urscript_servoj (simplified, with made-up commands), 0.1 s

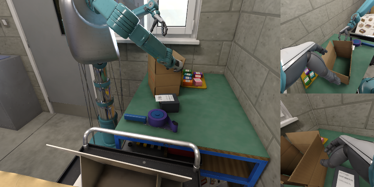R joints 6 77 -45 99 146 -9 -11, 398 -348 1064, 14 77 -62, 94 -31 -17, 29, tips 15 25 124, 21 69 125, 4 69 125. L joints 66 16 -58 80 83 -74 1, 457 -28 1229, -34 -16 -93, -50 87 3, 96, tips 16 12 123, 21 -104 125, 4 -106 125. Torso joints 544. Base. Camera -119 -1125 1409, 31 81 -49, 93 -38 -3
right: servoj([0.1031, 1.3526, -0.7792, 1.7237, 2.5405, -0.1579, -0.2000])
right: rq_move(178)
right: set_thumb([0.015, 0.025, 0.124])
right: set_index([0.021, 0.069, 0.125])
right: set_middle([0.004, 0.069, 0.125])
left: servoj([1.1490, 0.2755, -1.0064, 1.3994, 1.4562, -1.2977, 0.0102])
left: rq_move(0)
left: set_thumb([0.016, 0.012, 0.123])
left: set_index([0.021, -0.104, 0.125])
left: set_middle([0.004, -0.106, 0.125])
set_torso([0.544])
set_base([0.000, 0.000, 0.0000])

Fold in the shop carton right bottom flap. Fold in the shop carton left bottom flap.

right: servoj([-0.0081, 1.3337, -0.6308, 1.7334, 2.4943, -0.1636, -0.1758])
right: rq_move(176)
left: servoj([1.0953, 0.2832, -0.9856, 1.4087, 1.4923, -1.2514, -0.1776])
left: set_thumb([0.015, 0.013, 0.123])
left: set_index([0.021, -0.105, 0.125])
set_torso([0.543])
set_base([0.000, 0.000, 0.0003])
